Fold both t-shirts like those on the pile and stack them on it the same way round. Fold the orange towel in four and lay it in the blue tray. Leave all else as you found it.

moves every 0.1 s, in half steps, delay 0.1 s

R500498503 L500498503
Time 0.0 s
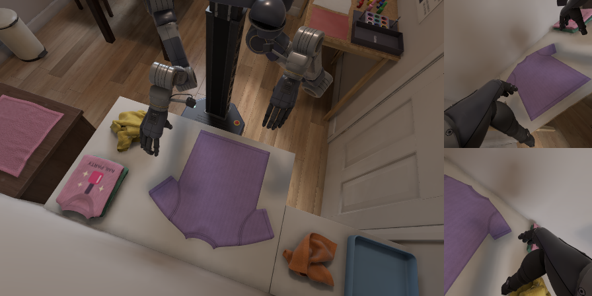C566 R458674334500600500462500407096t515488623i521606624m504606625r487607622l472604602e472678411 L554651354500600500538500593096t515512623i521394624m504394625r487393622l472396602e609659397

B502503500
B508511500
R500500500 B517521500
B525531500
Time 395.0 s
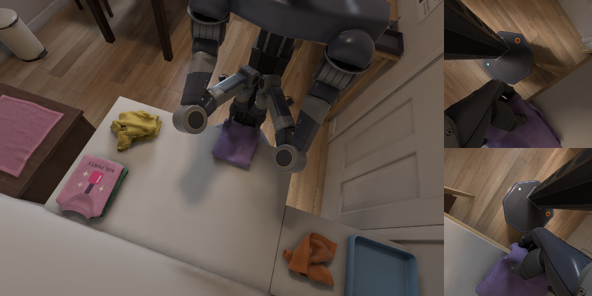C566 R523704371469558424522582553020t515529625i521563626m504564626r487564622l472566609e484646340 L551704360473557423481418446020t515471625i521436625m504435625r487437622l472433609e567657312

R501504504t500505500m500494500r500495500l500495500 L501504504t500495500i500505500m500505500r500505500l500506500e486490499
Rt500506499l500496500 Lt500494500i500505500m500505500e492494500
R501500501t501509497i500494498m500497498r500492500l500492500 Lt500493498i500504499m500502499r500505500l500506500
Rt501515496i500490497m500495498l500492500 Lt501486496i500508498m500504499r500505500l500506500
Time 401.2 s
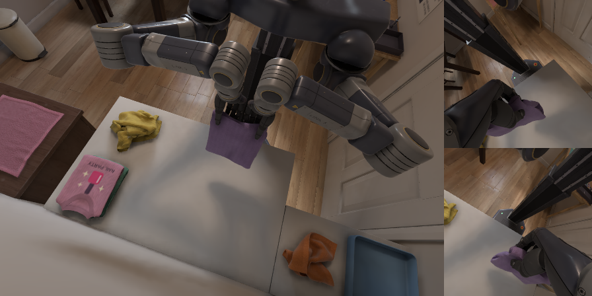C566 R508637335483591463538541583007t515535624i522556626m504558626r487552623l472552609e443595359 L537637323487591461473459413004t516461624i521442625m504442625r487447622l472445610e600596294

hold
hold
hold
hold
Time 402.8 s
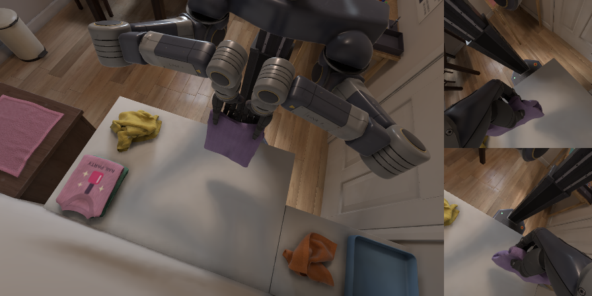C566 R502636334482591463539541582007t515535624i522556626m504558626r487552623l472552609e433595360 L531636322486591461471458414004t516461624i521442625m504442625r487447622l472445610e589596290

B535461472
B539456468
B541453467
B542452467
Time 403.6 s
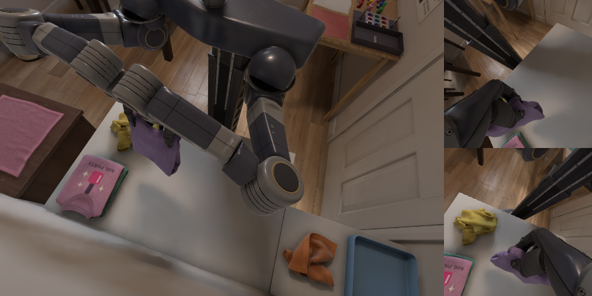C566 R440637331476591467554541574007t515535624i522556626m504558626r487552623l472552609e379595369 L466637314480591464456459420004t516461624i521442625m504442625r487447622l472445610e519596272

L508498503 B521477482
B513485489
hold
hold
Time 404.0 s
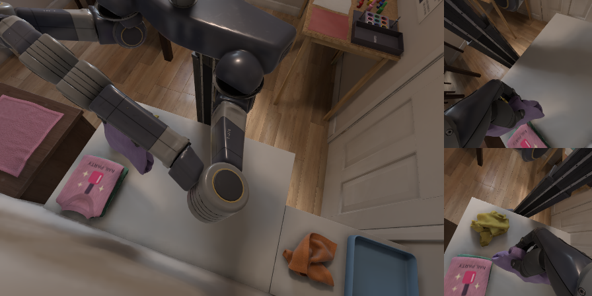C566 R425637333475591468557541571007t515535624i522556626m504558626r487552623l472552609e368595372 L450637314479591465452459422004t516461624i521442625m504442625r487447622l472445610e505596270

hold
hold
hold
hold
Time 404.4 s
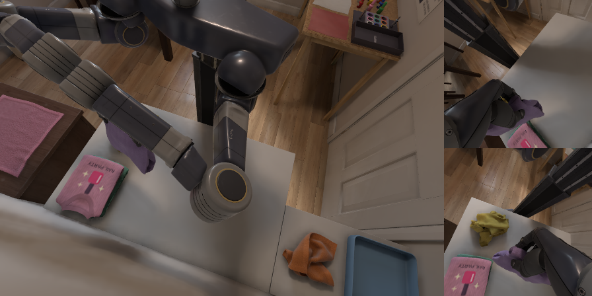C566 R427636333474591468557541571007t515535624i522556626m504558626r487552623l472552609e369595372 L452637314478591465452459422004t516461624i521442625m504442625r487447622l472445610e505596270

hold
hold
hold
hold
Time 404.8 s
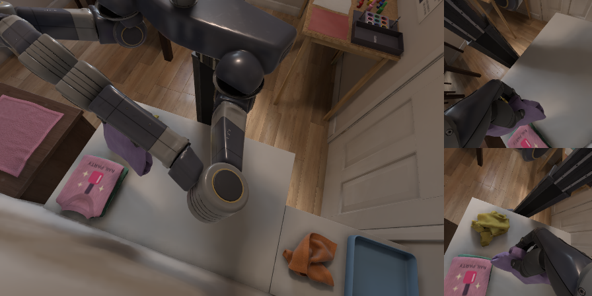C566 R426637333475591468557541571007t515535624i522556626m504558626r487552623l472552609e369595372 L451637314478591465452459422004t516461624i521442625m504442625r487447622l472445610e505596270

hold
R476500497500494497500e493494520 L481500509503488500500
R452500495503486494500e486496535 L461502517507478502500
R441502494505484493500e484502536 L451502520510474502500
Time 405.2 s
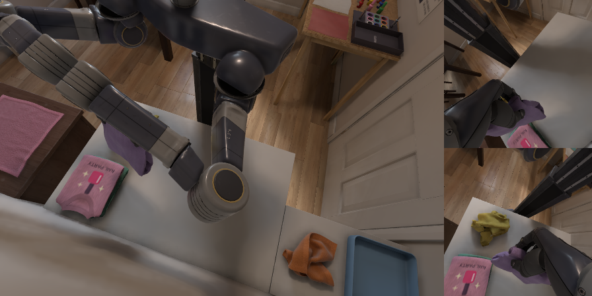C566 R423637332477592468555540573007t515535624i522556626m504558626r487552623l472552609e367594376 L448637315480592466457460419004t516461624i521442625m504442625r487447622l472445610e502596271

R441504494505482493500e486502535 L451504520510474502500
R442506496502482493500e489498535 L452506519507474502500
R445506499503484494500e489504529 L452506519507476502500
R445508499503484494500e490512522 L452508519507476502500
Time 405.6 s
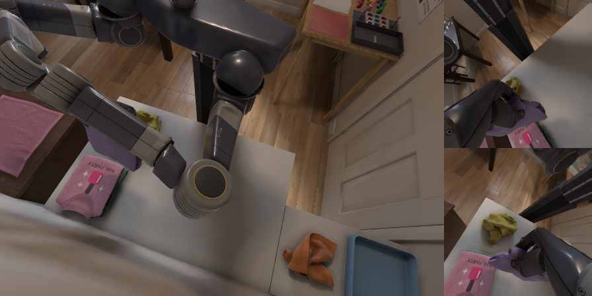C566 R410638330486594468547535581007t515535624i522556626m504558626r487552623l472552609e364594383 L437638319486594468474465410004t516461624i521442625m504442625r487447622l472445610e495597272

R445508499503484494500e492508521 L453510516508478503500
R445510502506486495500e494506517 L451512512510486502500
R448512502509492495500e494512511 L453514511511494501500
R449518503509498495500e498504507 L454518506510498499500
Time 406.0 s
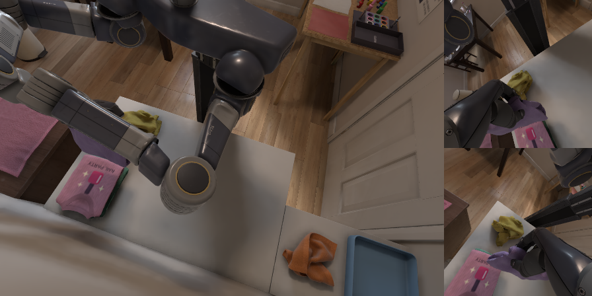C566 R398640330494595471539529587007t515535624i522556626m504558626r487552623l472552609e363597387 L427641322490596473487472405004t516461624i521442625m504442625r487447622l472445610e488599274

R450520505510500496500e498500507 L455520504510500499500
R452522506510500496500e498502504 L456520502511502501500
R456522505510500496500e501494501 L462520503508500500500
R473514503 L477512502506500500500
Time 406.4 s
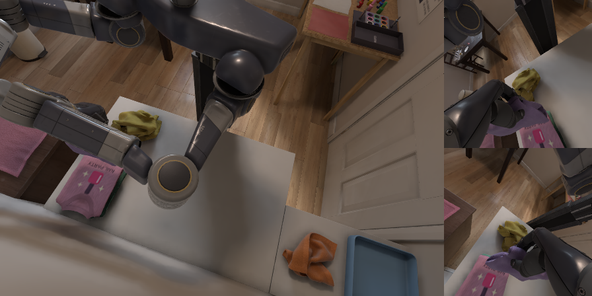C566 R386646331498598478540521589007t515535624i522556626m504558626r487552623l472552609e362596389 L416646323491598481486480403004t516461623i521442625m504442625r487447622l472445610e481604277

hold
R503498503 L504498502
hold
hold
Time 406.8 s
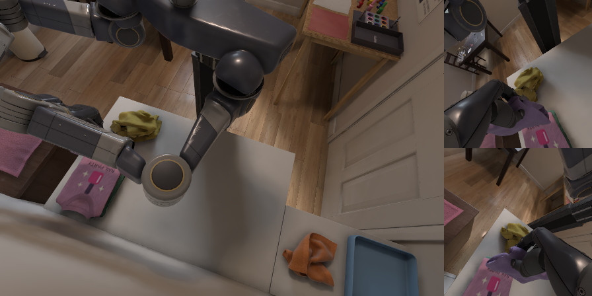C566 R384647332498598479540520590007t515535624i522556626m504558626r487552623l472552609e362596389 L414647323490598482486481403004t516461623i521442625m504442625r487447622l472445610e480605278

hold
L504498499
hold
L504498499
L503498500
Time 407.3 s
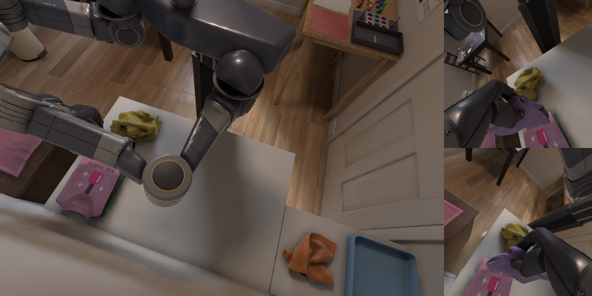C566 R384647331498598479540520590007t515535624i522556626m504558626r487552623l472552609e362596389 L414647323490598482486481403004t516461623i521442625m504442625r487447622l472445610e480605277

L503498500
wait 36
R506516513 L506514513
R510532523 L510532523
R509540522e497504514 L510542523
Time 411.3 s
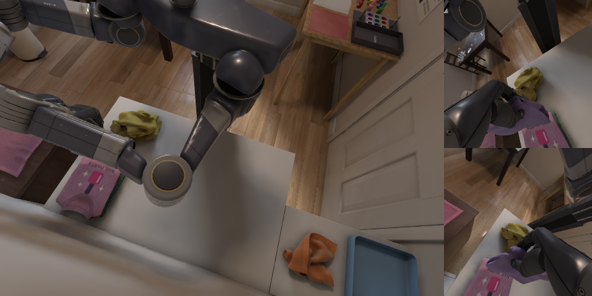C566 R385649333498598479540520590007t515535624i522556626m504558626r487552623l472552609e361598391 L415649324490598482486481403004t516461623i521442625m504442625r487447622l472445610e480607277

R506544516e501490510 L506544516
R504546507e500502500 L505546506
R503544500e497516494 L504544499
R499534487501500499500 L499536487
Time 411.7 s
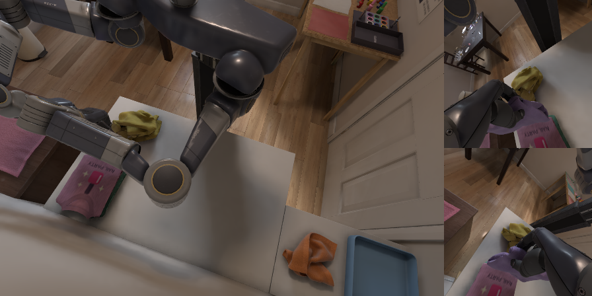C566 R385659336498598479540520590007t515535624i522556626m504558626r487552623l472552609e361598393 L415659327491598482486481403004t516461623i521442625m504442625r487447622l472445610e480612277

R494522473 L496524474503500500500
R490512463503500500500 L492512461e506506497
R489506458503500500500 L491506454e507500496
R489504456 L491506454e503504497
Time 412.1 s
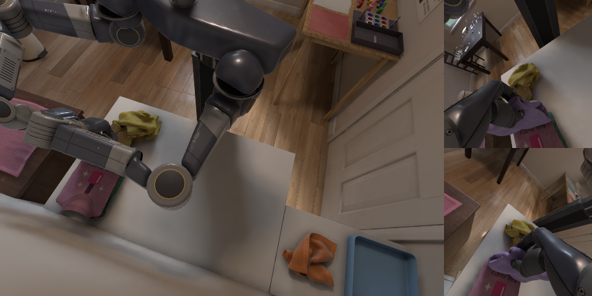C566 R383664329499598481540518590007t515535624i522556626m504558626r487552623l472552609e362601385 L413664321491598483486482403004t516461623i521442625m504442625r487447622l472445610e482614276

R489506456 L489506456e501504499
R489510456 L488508457
R489512458497500500500 L489512458
R489516458 L490518460497500500500
